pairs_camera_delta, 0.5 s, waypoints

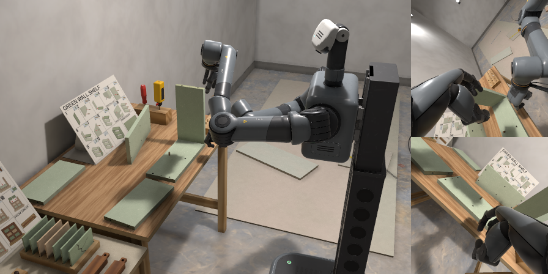R 51 46 2035, 1 87 50, -97 -12 22, 8, tips 17 29 108, 25 63 109, 6 44 75, -13 41 66. L 18 -207 1867, -24 82 53, -26 47 -84, 44, tips 16 -17 124, 26 -77 124, 6 -77 124, -15 -77 121. Base. Camera 1092, -1 -88 -48

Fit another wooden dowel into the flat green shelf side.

R: position x=+75 y=-139 z=+107 rotation rx=-0.2 ry=-1.5 rz=-1.7 grip=+1 thumb thumb_x=+0 thumb_y=+0 thumb_z=+0 index index_x=+0 index_y=+0 index_z=+0 middle middle_x=+0 middle_y=+0 middle_z=-1 ring ring_x=+0 ring_y=+0 ring_z=+0 | L: position x=+0 y=+0 z=+0 rotation rx=+0.0 ry=+0.0 rz=+0.0 grip=+1 thumb thumb_x=+0 thumb_y=+0 thumb_z=+0 index index_x=+0 index_y=+1 index_z=+0 ring ring_x=+0 ring_y=+0 ring_z=+0 | base forward=+0 left=+0 turn_left=+0.0
